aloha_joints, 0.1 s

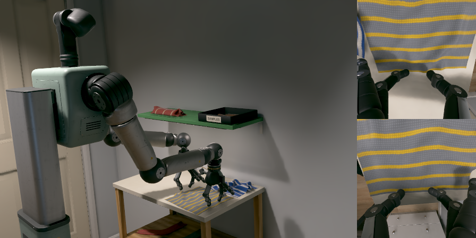R joints 22 -3 -1 71 -1 -93 3, 592 -188 26, 0 5 -100, 100 -1 0, 50, tips 0 -34 145, 23 102 129, 0 33 146, -23 102 129. L joints 40 -10 -11 43 -32 -84 38, 625 33 35, -4 -5 -100, -99 16 4, 36, tips 0 31 144, 23 -100 132, 0 -23 145, -23 -97 134. Torso joints 847. Base. Camera -576 -1282 701, 66 73 -18, 74 -67 -6
[0.691, -0.168, -0.195, 0.755, -0.558, -1.473, 0.657, 0.29, 0.000, 0.031, 0.144, 0.023, -0.100, 0.132, 0.000, -0.023, 0.145, -0.023, -0.097, 0.134, 0.384, -0.061, -0.014, 1.243, -0.013, -1.625, 0.060, 0.39, 0.000, -0.034, 0.145, 0.023, 0.102, 0.129, 0.000, 0.033, 0.146, -0.023, 0.102, 0.129, 0.847, 0.000, 0.000, 0.000]

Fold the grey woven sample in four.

[0.650, -0.170, -0.197, 0.822, -0.557, -1.496, 0.694, 0.39, 0.000, 0.035, 0.145, 0.023, -0.103, 0.128, 0.000, -0.034, 0.146, -0.023, -0.101, 0.130, 0.381, -0.062, -0.016, 1.246, -0.009, -1.627, 0.066, 0.40, 0.000, -0.034, 0.145, 0.023, 0.102, 0.129, 0.000, 0.033, 0.146, -0.023, 0.103, 0.130, 0.847, 0.000, 0.000, 0.000]
